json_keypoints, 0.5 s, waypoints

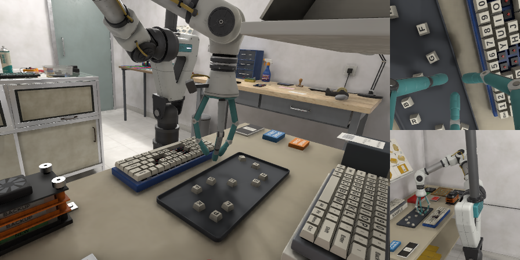R 505 -318 59, 0 0 -100, -67 74 0, 25, tips 0 -19 200, 17 9 199, -16 9 199. Base. Camera 802 -766 300, -60 73 -33, 76 65 7
{"arm": {"points": [505.2, -318.5, 178.7, 519.8, -335.0, 58.6, 489.4, -301.7, 58.7], "thumb": [0.0, -19.1, 199.6], "index": [16.7, 9.4, 199.4], "middle": [-16.2, 9.2, 199.5]}, "base": [0.0, 0.0, 0.000]}

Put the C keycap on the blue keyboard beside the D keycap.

{"arm": {"points": [572.6, -331.5, 154.1, 587.5, -348.2, 34.1, 558.0, -314.4, 34.1], "thumb": [0.0, -18.6, 199.6], "index": [16.3, 9.2, 199.3], "middle": [-15.9, 9.3, 199.9]}, "base": [0.0, 0.4, 0.000]}
